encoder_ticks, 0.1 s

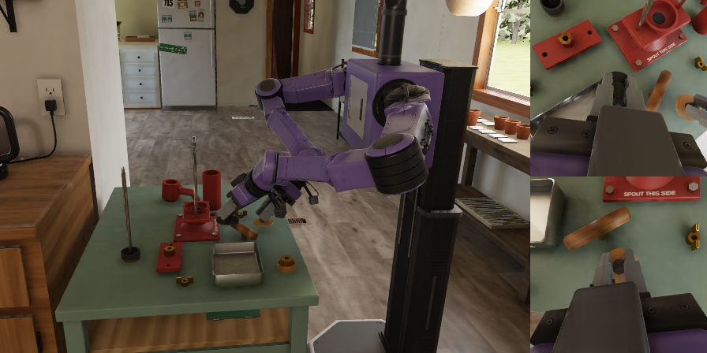R joints 81 15 58 122 -133 -95 141, 386 31 55, 68 20 -71, 29 -96 0, 18. L joints 72 72 84 128 -125 -42 49, 486 165 124, 56 -42 -71, -60 -80 0, 18. Torso joints 730. Base. Camera 453 1287 616, -5 -94 -33, -100 5 2
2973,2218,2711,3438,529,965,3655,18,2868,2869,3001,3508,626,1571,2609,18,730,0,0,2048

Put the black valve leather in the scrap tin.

2974,2218,2710,3438,529,965,3655,0,2850,2910,2935,3434,669,1741,2368,0,730,0,0,2048
